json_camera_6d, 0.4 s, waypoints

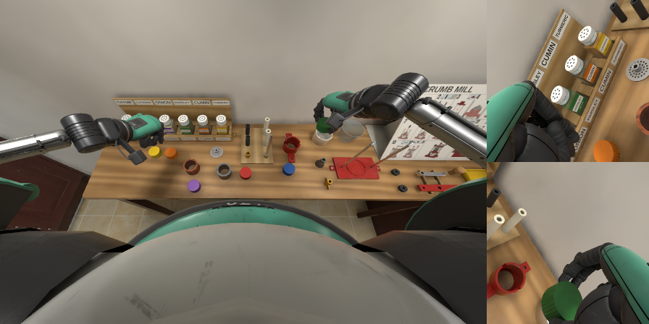R 257 -122 511, 16 39 91, -36 -84 42, 40, tips 14 18 124, 24 71 125, 6 74 125, -10 43 56, -22 42 51. L -282 -72 548, -14 31 94, -53 78 -33, 0, tips 21 -44 80, 17 -47 124, 6 -43 74, -10 -40 66, -22 -39 60. Base. Head 0 63. Camera 1433, 0 -44 -90
{"right": {"position": [0.257, -0.122, 0.511], "rotation": [-0.921, 0.391, -0.002, -0.355, -0.836, 0.418], "gripper": 0.040, "thumb": [0.014, 0.018, 0.124], "index": [0.024, 0.071, 0.125], "middle": [0.006, 0.074, 0.125], "ring": [-0.010, 0.043, 0.056], "little": [-0.022, 0.042, 0.051]}, "left": {"position": [-0.282, -0.072, 0.548], "rotation": [0.839, 0.542, -0.050, -0.526, 0.782, -0.334], "gripper": 0.000, "thumb": [0.021, -0.044, 0.080], "index": [0.017, -0.047, 0.124], "middle": [0.006, -0.043, 0.074], "ring": [-0.010, -0.040, 0.066], "little": [-0.022, -0.039, 0.060]}, "base": [0.000, 0.000, 0.000], "head": [-0.002, 1.100]}

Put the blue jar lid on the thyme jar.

{"right": {"position": [0.305, -0.121, 0.512], "rotation": [-0.921, 0.390, -0.003, -0.355, -0.836, 0.418], "gripper": 0.025, "thumb": [0.015, 0.038, 0.120], "index": [0.023, 0.062, 0.123], "middle": [0.006, 0.064, 0.122], "ring": [-0.010, 0.043, 0.056], "little": [-0.021, 0.041, 0.051]}, "left": {"position": [-0.169, -0.033, 0.546], "rotation": [0.433, 0.873, -0.225, -0.899, 0.436, -0.040], "gripper": 0.000, "thumb": [0.021, -0.044, 0.080], "index": [0.017, -0.048, 0.125], "middle": [0.006, -0.043, 0.074], "ring": [-0.010, -0.040, 0.066], "little": [-0.022, -0.039, 0.060]}, "base": [0.000, 0.000, 0.000], "head": [-0.002, 1.099]}
